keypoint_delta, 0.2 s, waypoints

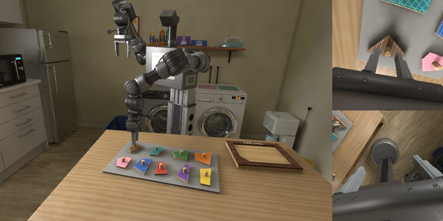R -270 70 1264, 0 100 0, -75 0 66, 110. L -143 486 914, 0 100 0, -14 0 -99, 36. Base. Camera 543, 1 32 95, 100 -5 0

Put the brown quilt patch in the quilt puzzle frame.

R500500500 L498514499500500500500500500 B500500500
